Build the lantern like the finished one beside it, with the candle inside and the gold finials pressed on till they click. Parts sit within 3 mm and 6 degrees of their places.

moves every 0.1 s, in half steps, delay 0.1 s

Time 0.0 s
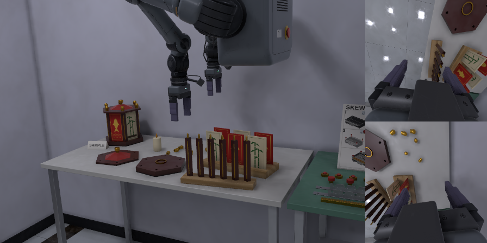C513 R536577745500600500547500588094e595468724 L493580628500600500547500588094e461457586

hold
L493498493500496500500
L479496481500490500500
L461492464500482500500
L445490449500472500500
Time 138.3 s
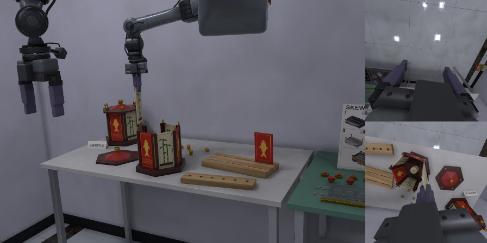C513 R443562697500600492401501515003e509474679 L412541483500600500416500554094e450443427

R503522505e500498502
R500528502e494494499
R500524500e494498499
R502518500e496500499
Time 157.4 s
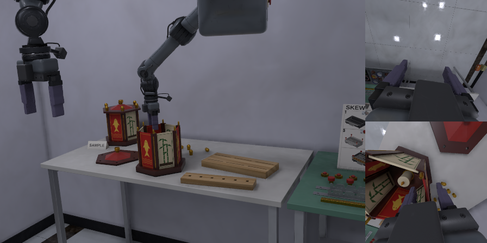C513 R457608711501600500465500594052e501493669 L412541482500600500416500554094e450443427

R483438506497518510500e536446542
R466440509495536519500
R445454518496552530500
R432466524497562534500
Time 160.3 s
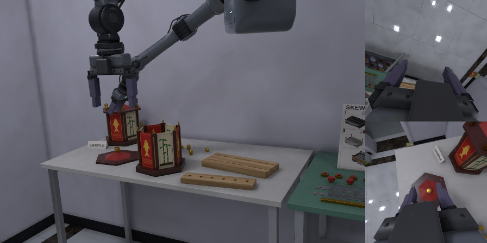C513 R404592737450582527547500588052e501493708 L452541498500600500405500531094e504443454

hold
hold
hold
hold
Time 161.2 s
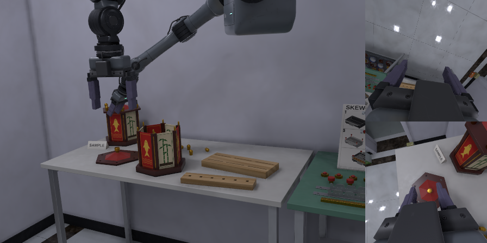C513 R404596736450582527547500588052e501497708 L452544498500600500405500532094e503447454

R500548500e498546498 L500548500e498546500
R502554500e497550493 L502554500e498548500
R500544500e498544498 L500544500e500542500
R500540498e500540500 L498540500e500540500
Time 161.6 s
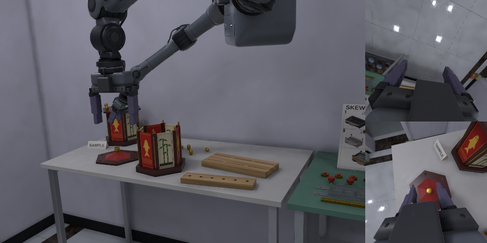C513 R404607736450582527547500588052e501507707 L452555498500600500405500532094e503457454

R498536500e500538500 L498538500e500540500
R500538500e500538500 L500538500e500538500
R500540500e500540500 L500540500e500538500
R500540500e500540500 L502540500e500540500
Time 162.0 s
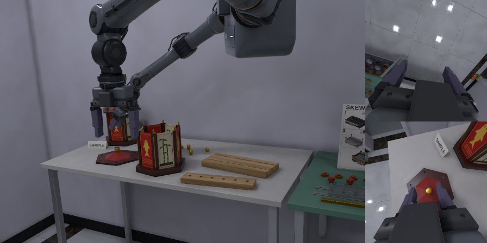C513 R404615736450582527547500588052e501516707 L452564498500600500405500532094e503466454

R500538500e500540500 L500538500e500540500
R500536500e500538500 L500538500e500538500
R500536500e500536500 L500536500e500536500
R500536500e500536500 L500536500e500536500
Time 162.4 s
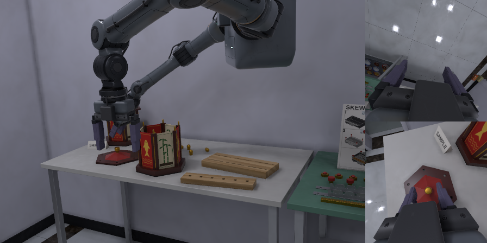C513 R404624736450582527547500588052e501525707 L452573498500600500405500532094e503474454

R500534500e500534502 L500534500e502536500
R500534500e500536502 L500534500e502536500
R500530500e501534504 L500530500e502534500
R500522500e503526507 L500522500e504528499
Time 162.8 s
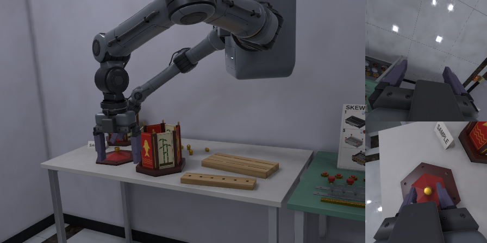C513 R404632736450582527547500588052e501532707 L452581498500600500405500532094e503482454

hold
R500502502
hold
hold
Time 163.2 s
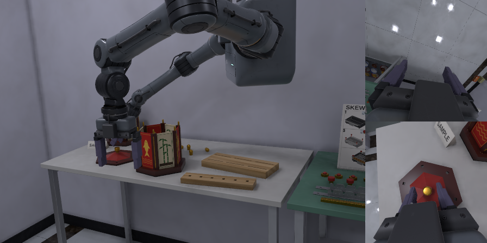C513 R404633736450582527547500588052e501534708 L452582498500600500405500532094e503484454

hold
R500522498
R500542498
R503546496
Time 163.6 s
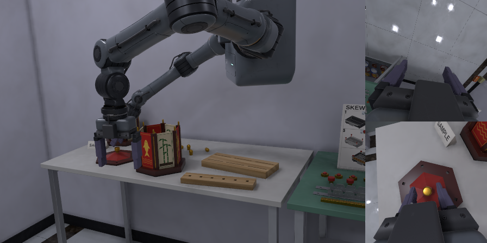C513 R404637736450582527547500588052e500537705 L452582498500600500405500532094e503484454

R500534500
R500518500
hold
R500500500
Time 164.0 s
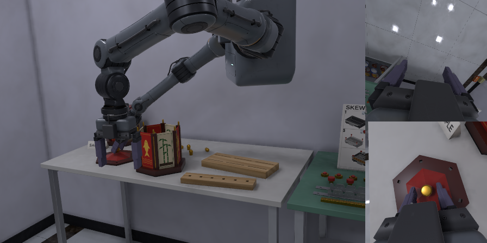C513 R404643736450582527547500588052e498540702 L452582498500600500405500532094e503484454

hold
R500500500500500500460
R500500500500500500460
R500500500500500500460
hold
R500500500500500500460
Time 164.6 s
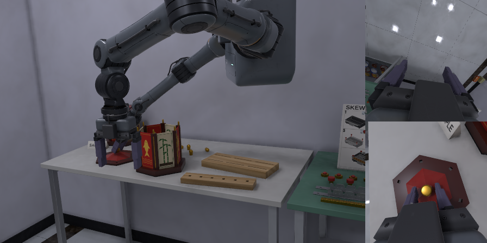C513 R404643736450582527547500588031e498540702 L452582498500600500405500532094e503484454

R500500500500500500469
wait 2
R500498500
R500484500
R500464500
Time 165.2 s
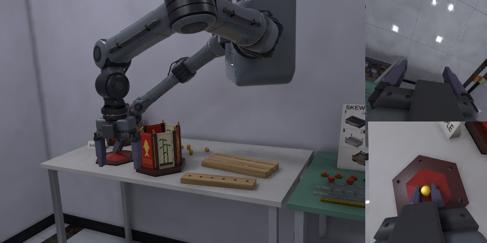C513 R405642735450582527547500588027e499540703 L452582497500600500405500532094e503484454

R497438504
R498418500
R501408494500496500500
R501404490500490502500e532440545
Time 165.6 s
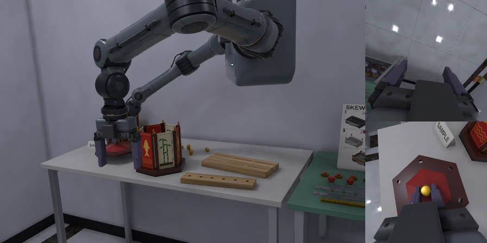C513 R405626735450582527546500589027e505530712 L452582498500600500405500532094e503484454

R502404486500486502500
R507404481500482500500
R512406472500476500500
R518408464500470500500
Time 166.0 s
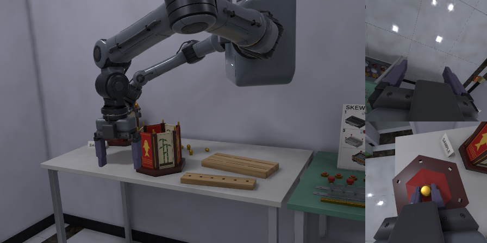C513 R407605730446582519534500594027e513518720 L452582498500600500405500532094e503484454

R527416457500462500500
R536424451500456502500
R547436446500452502500
R553448445500448500500
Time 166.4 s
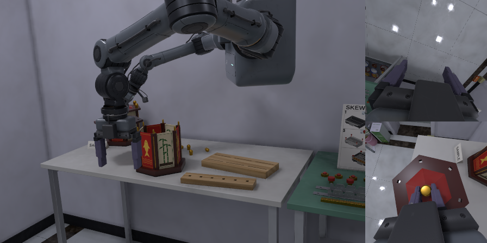C513 R415588720443582502502500600027e526510726 L452582498500600500405500532094e503484454

R559460446500446500500
R564470449500446500500
R570480452498446500500
R570484454498446500500
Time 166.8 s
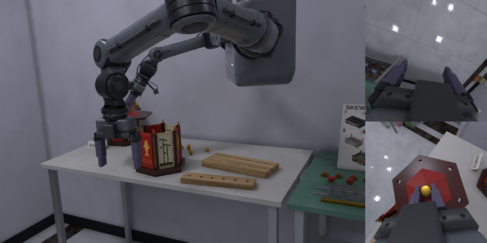C513 R429582708447582478462500592027e538504729 L452582498500600500405500532094e503484454

R571488456500446500500
R573492458500446502500
R575498461500446502500
R574500463500446500500
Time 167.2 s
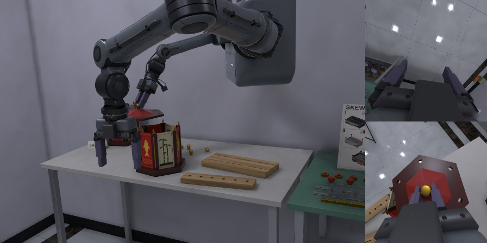C513 R446580699460582459428499569027e546501729 L452582498500600500405500532094e503484454

R572504464500446500500
R568508468498448500500
R559514470498452500500
R546518477500458500500
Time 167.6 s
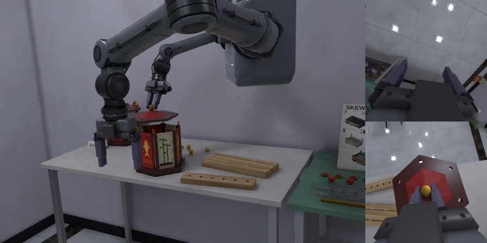C513 R460582692479582447407500536027e547500729 L452582498500600500405500532094e503484454

R529520484500472500500
R513516494500488500500
R504508499
hold
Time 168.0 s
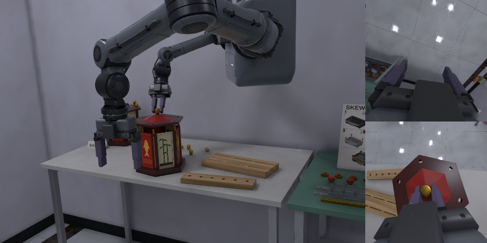C513 R465586690486582445403500524027e545501729 L452582498500600500405500532094e503484454

hold
hold
R500498502
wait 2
R498506502498498500500
R498512502
R500516502
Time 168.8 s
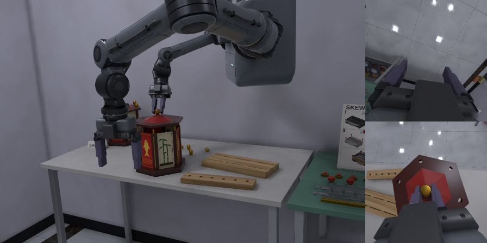C513 R464587690487582444403500523027e544501729 L452582498500600500405500532094e503484454

R500516502502500500500
R500518502
R500518500
R500516500
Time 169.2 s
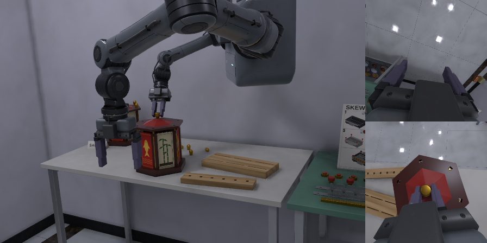C513 R464592690487582445403500523027e543502729 L452582498500600500405500532094e503484454

R500512502
R500506502
hold
hold
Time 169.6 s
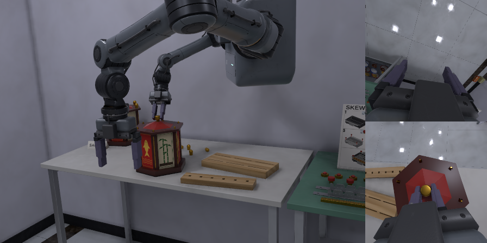C513 R464594690487582445403500523027e542503729 L452582498500600500405500532094e503484454

hold
R500500500
hold
hold
R500502500500500500525
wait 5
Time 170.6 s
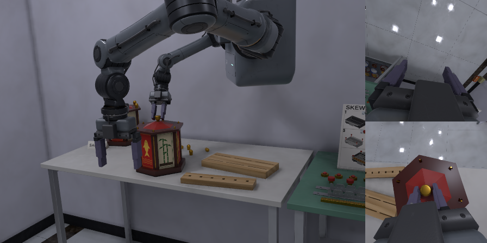C513 R464594690487582445403500523048e542503729 L452582498500600500405500532094e503484454

hold
hold
R500490500
R500472500
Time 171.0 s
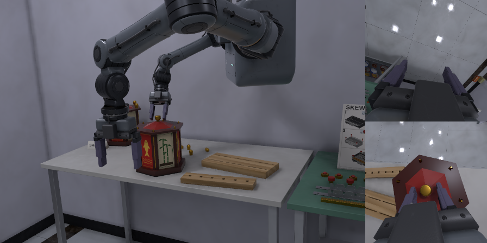C513 R464593690487582445403500523052e542503729 L452582498500600500405500532094e503484454

R504458511502508498500
R512456530509520495500e540482502
R524476554515532494500e555480498
R535508576519544493500
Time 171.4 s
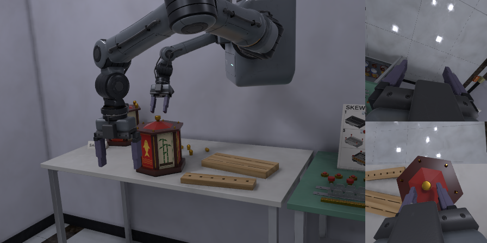C513 R467585697481586452407500537052e551499729 L452582498500600500405500532094e503484454

R541534587520548489500
R543548587518546489500
R540554583516544488500
R540558581514542486500
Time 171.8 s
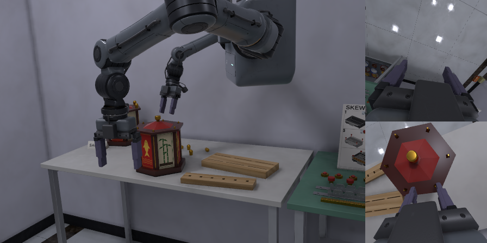C513 R476595716476593473426500567052e559495728 L452582498500600500405500532094e503484454

R541560579512538486500
R541564577512538486500
R539566575512538486500
R540566573510538485500
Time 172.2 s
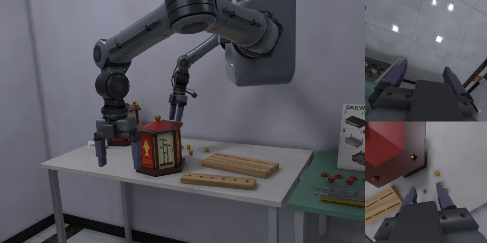C513 R485609733481597488449500586052e557496729 L452582498500600500405500532094e503484454

R540568571508536485500
R540570569506536485500
R537572564506536485500
R535576560505536482500
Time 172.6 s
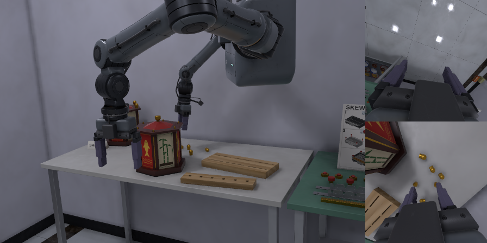C513 R494625749490599497476500597052e549502729 L452582498500600500405500532094e503484454

R531576549502534484500
R523572536504528488500
R515560522503518492500
R506542511
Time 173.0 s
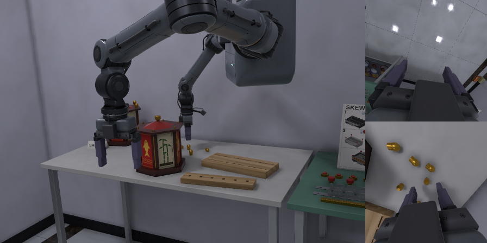C513 R499641757500600500497500600052e537512728 L452582498500600500405500532094e503484454

R503522505
R502508500500500500500
hold
hold
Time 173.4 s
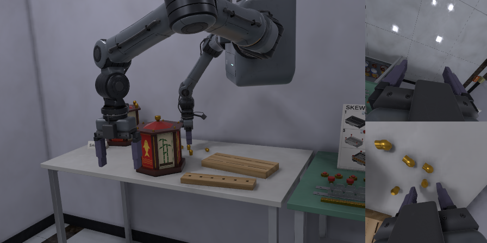C513 R500644758500600500497500600052e536514728 L452582498500600500405500532094e503484454

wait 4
R496520497500500500480
R495538495
R495540493
R498532498
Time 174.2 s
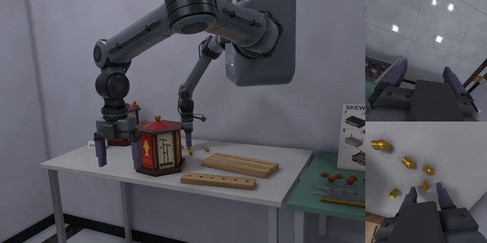C513 R499649757500600500497500600047e532519726 L452582498500600500405500532094e503484454

R500518502
hold
hold
hold
hold
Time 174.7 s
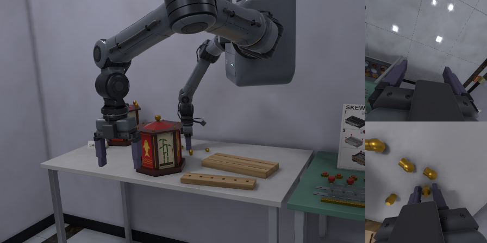C513 R499653757500600500497500600032e531521726 L452582498500600500405500532094e503484454

R500500498500500500468
Re494494499
R500500500
hold
hold
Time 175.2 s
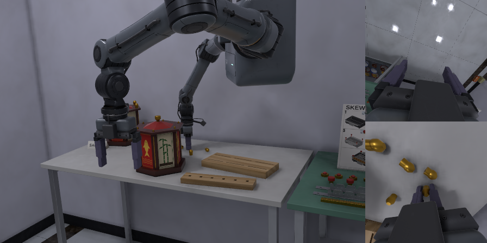C513 R499653757500600500497500600020e530520726 L452582498500600500405500532094e503484454

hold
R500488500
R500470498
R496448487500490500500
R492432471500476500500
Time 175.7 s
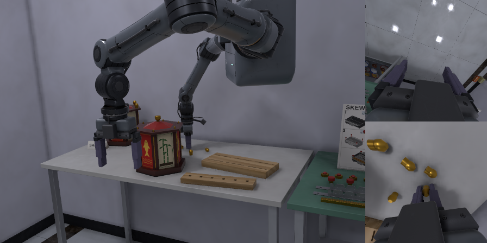C513 R499648756500600500496500600020e534515727 L452582498500600500405500532094e503484454

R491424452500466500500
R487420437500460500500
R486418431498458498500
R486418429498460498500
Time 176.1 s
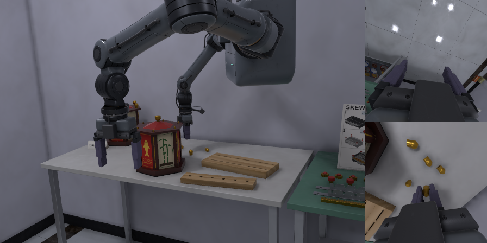C513 R496630745500600501469499595020e546504729 L452582498500600500405500532094e503484454

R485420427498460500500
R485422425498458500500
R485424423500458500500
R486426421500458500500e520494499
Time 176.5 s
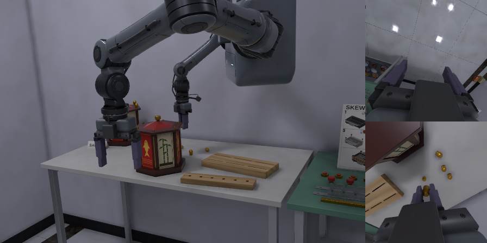C513 R493612728500600500441500581020e554498729 L452582498500600500405500532094e503484454

R484432419498456498500
R483436414498452498500
R484450417498452500500
R485470425500454500500
